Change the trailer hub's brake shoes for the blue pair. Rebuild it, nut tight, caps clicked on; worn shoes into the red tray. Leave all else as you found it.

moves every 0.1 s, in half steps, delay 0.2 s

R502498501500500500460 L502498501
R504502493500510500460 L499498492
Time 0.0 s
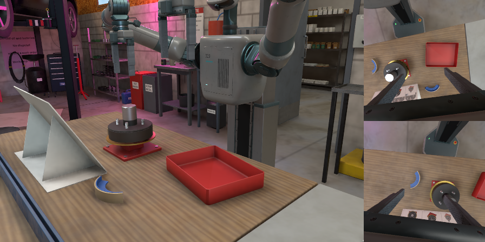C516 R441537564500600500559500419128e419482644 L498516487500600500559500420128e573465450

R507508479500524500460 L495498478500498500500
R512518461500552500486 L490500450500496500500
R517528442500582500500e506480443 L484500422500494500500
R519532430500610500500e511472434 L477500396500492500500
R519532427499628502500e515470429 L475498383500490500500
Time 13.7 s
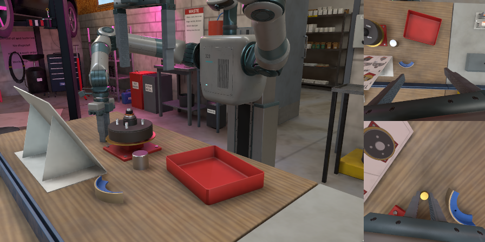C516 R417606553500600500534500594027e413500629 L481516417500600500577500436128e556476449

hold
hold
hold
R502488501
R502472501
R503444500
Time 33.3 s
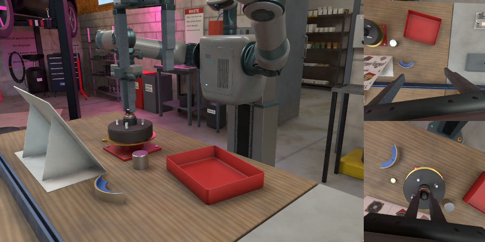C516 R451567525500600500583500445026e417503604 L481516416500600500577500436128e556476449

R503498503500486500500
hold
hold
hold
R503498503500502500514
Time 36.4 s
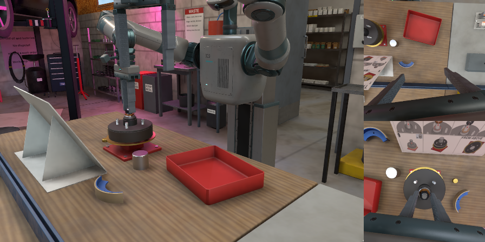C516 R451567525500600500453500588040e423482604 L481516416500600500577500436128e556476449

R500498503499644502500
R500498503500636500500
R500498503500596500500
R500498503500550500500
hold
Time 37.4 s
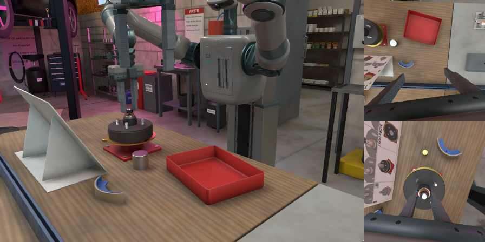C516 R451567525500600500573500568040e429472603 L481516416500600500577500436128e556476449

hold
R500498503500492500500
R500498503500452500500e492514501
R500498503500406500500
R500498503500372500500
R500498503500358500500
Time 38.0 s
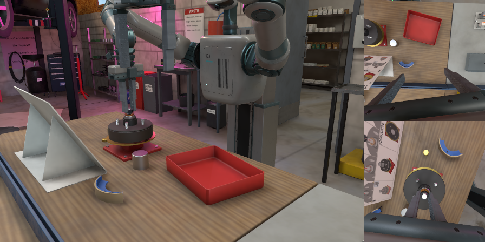C516 R451567525500600500568500574026e429472603 L481516416500600500577500436128e556476449

R500498503500356500500
R500498503500354500500e480542502
R500498503500354500500
R500498503500354500500
R500498503500356500500
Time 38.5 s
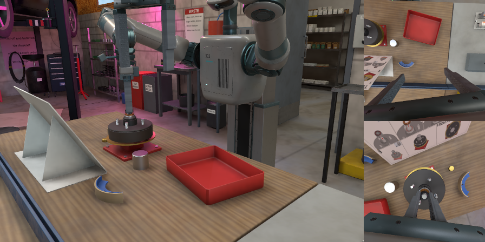C516 R451567525500600500473500596026e424481604 L481516416500600500577500436128e556476449

R500498503500356500500
R500498503502356501500e488534498
R500498503502354501500
R500498503502354501500
R500498503502354501500e492530494
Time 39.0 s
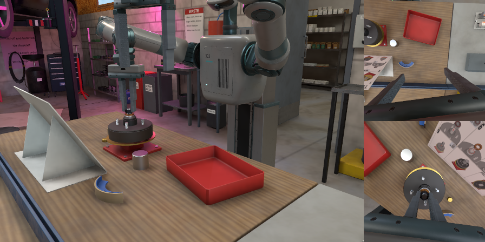C516 R451567525500600500402500520026e421489605 L481516416500600500577500436128e556476449

R500498503502354501500
R500498503502356501500
R500498503502356501500
R500498503502356501500e495526493
R500498503500354500500
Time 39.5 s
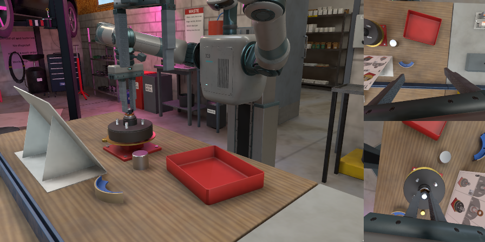C516 R451567525500600500437500422026e419495604 L481516416500600500577500436128e556476449

R500498503500354500500
R500498503500354500500e498522493
R500498503500356500500
R500498503499358502500
R500498503499364502500
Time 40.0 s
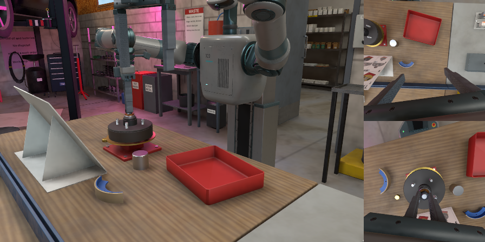C516 R451567525500600500540500408026e418501604 L481516416500600500577500436128e556476449

R500498503500402500500
R500498503500448500500
hold
R500498503499496502500
hold
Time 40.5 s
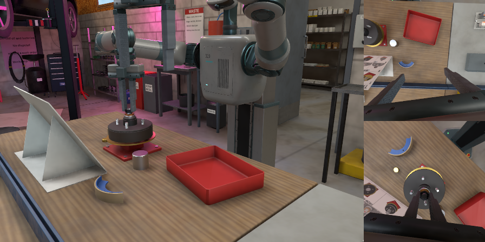C516 R451567525500600500595500469026e417505603 L481516416500600500577500436128e556476449

hold
R500498503500500500514
hold
hold
hold
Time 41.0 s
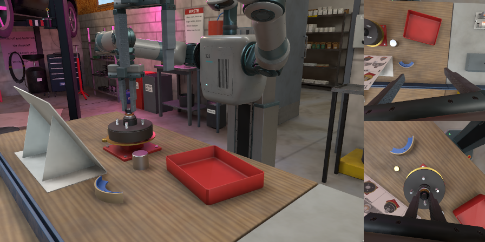C516 R451567525500600500596500471032e417505603 L481516416500600500577500436128e556476449

R503498503499506502500
R502498504499542502500
R500498503500586500500e503484500
R500498503500622500500
R500498503500638500500
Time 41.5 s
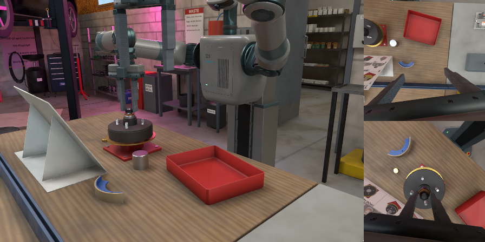C516 R451567525500600500591500459040e417505603 L481516416500600500577500436128e556476449

R503498503500644500500
R500498503498644499500e506478499
R502498501497646500500
R500498503499646502500
R500498503500646500500
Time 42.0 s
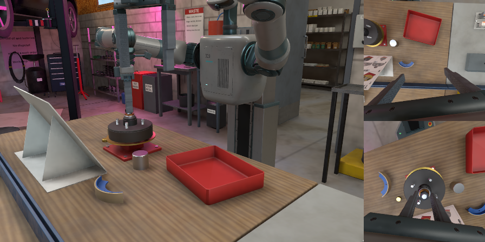C516 R451567525500600500511500401040e418500603 L481516416500600500577500436128e556476449

R500498503498644499500e507478498
R500498503498644499500
R500498503497644500500
R502498504500646500500e508472499
R500498503499646502500
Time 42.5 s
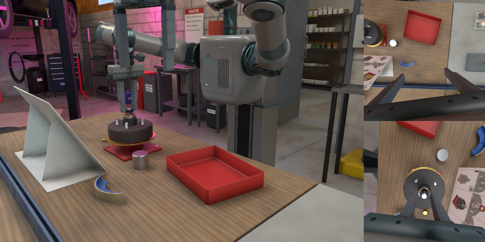C516 R451567525500600500417500444040e419494604 L481516416500600500577500436128e556476449

R502498501500646500500
R502498501499644502500
R502498501498644499500e513468497
R500496503499644502500
R502498504498646499500
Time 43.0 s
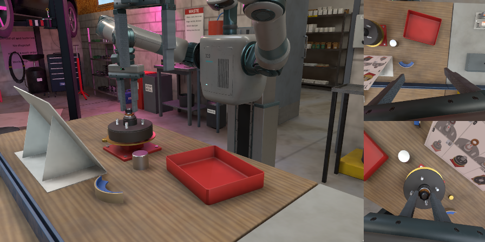C516 R451567525500600500412500548040e421488604 L481516416500600500577500436128e556476449

R500498503500646500500
R500498503500646500500e518466494
R500496503499644502500
R500498503499644502500
R502498504500642500500e525460492
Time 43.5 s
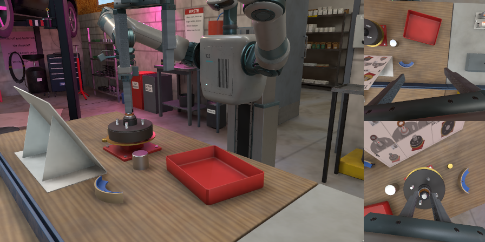C516 R451567525500600500502500600040e425480604 L481516416500600500577500436128e556476449

R500498503500606500500
R500498503500558500500
R500498503500520500500
hold
R500498503
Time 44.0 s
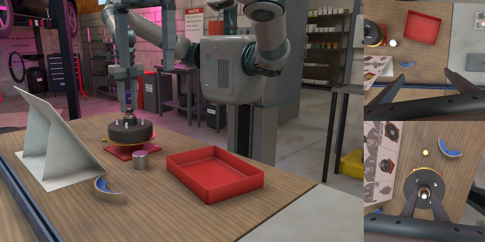C516 R451567525500600500573500569040e429471603 L481516416500600500577500436128e556476449

R500498503500500500460
hold
hold
hold
R502498501500496500500
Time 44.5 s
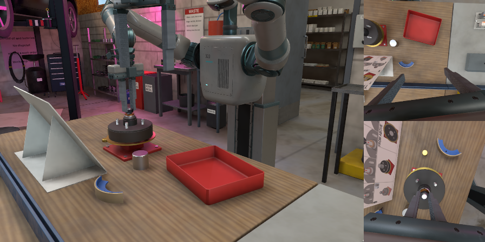C516 R451567525500600500573500568026e430471603 L481516416500600500577500436128e556476449

R502498501500462500500
R502500501500416500500
R502500501500378500500
R502500501500364500500
R502500504500360500500
R502500504500358500500e480540502
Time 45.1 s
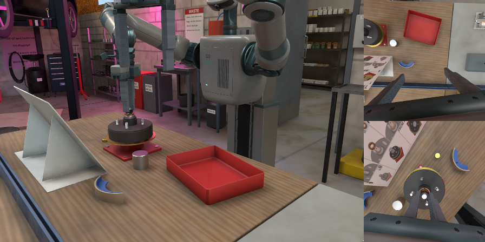C516 R451567525500600500532500595026e427475603 L481516416500600500577500436128e556476449

R502500504500358500500
R502500504501358498500
R502500504501358498500
R502500504500358500500
R502500504500358500500e488536495
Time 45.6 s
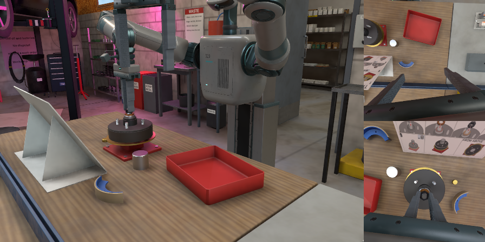C516 R451567525500600500433500574026e423483604 L481516416500600500577500436128e556476449

R502500504502360501500
R502500504502360501500
R502500504502360501500
R502500504502358501500e492532494
R500500503502358501500
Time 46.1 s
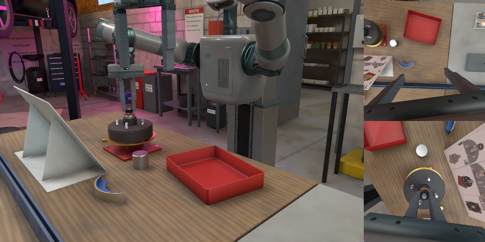C516 R451567525500600499402500478026e420491604 L481516416500600500577500436128e556476449

R500500503502358501500
R500500503502360501500
R500500503502360501500e495522496
R500500503502360501500
R500500503502358501500
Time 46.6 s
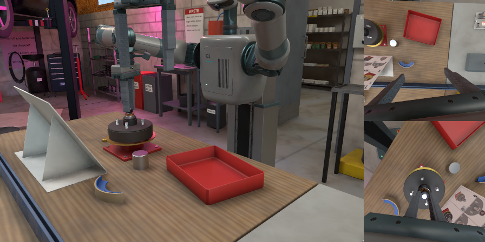C516 R451567525500600500472500404026e418497604 L481516416500600500577500436128e556476449

R500500503502358501500
R500500503500358500500
R500500503500362500500e498522493
R500500503500398500500
R500500503500442500500
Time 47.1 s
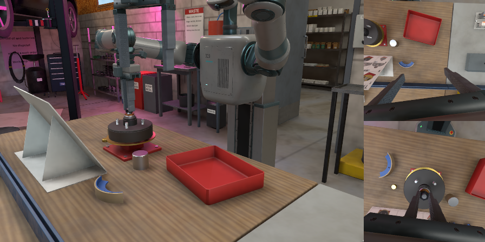C516 R451567525500600500570500429026e417502603 L481516416500600500577500436128e556476449

hold
hold
hold
R500476503
R504454501
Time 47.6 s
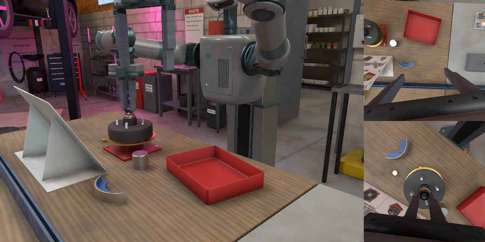C516 R451567525500600500591500458026e417504603 L481516416500600500577500436128e556476449

R522438492
R544442482
R571454468
R586472459
R583500460
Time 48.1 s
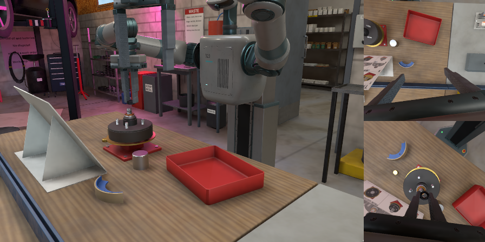C516 R455557523500600500591500457026e419499601 L481516417500600500577500436128e556476449

R573526465
R567560470e522526443
R570582469
R574596468
R576600464
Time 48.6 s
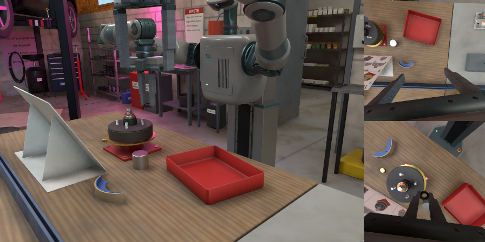C516 R472562515500600501590500457026e425498587 L481516416500600500577500436128e556476449

R569604467
R559608473
R544614482497500500500
R530616489
R518604494
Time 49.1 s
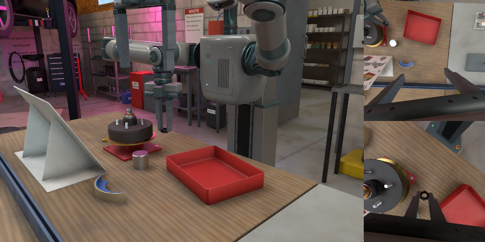C516 R486585507500600501591500457026e431510573 L481516416500600500577500436128e556476449

R508586499
R502560501
R499538502
R500520503
hold
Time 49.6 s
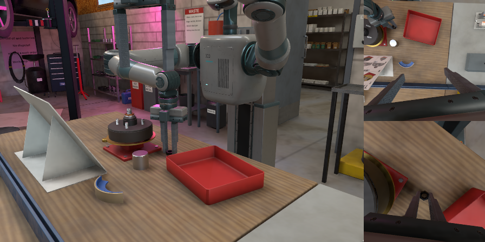C516 R489604506500600500590500457026e434524569 L481516416500600500577500436128e556476449

hold
hold
R502500501500500500514
hold
hold
hold
